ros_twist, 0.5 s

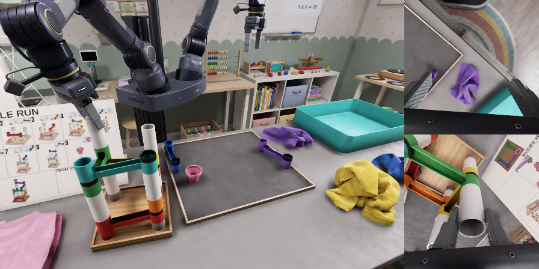R 309 -605 1063, 2 26 -97, -100 8 0, 35. L 431 99 1178, 0 0 -100, 0 100 0, 110. Base. Camera 794 -842 1298, -48 72 -50, 83 56 1

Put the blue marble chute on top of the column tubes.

right_twist: {linear: {x: 0.000, y: 0.000, z: 0.001}, angular: {x: 0.00, y: 0.00, z: 0.00}}
right_gripper: {position: 0.048}
left_twist: {linear: {x: 0.000, y: 0.000, z: 0.000}, angular: {x: 0.00, y: 0.00, z: 0.00}}
left_gripper: {position: 0.110}
cmd_vel: {linear: {x: 0.000, y: 0.000}, angular: {z: 0.000}}
